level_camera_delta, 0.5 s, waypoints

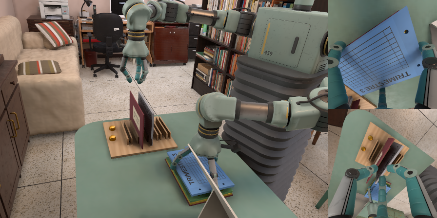R -87 323 871, 0 100 1, 94 0 34, 25, tips 0 -21 147, 18 10 147, -18 10 147. L 154 526 594, 0 100 0, 32 0 -95, 142, tips 0 89 142, 79 -46 141, -78 -45 142. Base. Camera 567, 3 46 89, 100 -7 0

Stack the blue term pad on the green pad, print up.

R500500501500500500499t500500500i500500500m499501500 L500505500501499500500t502493503i485506507m514508506 B500500500
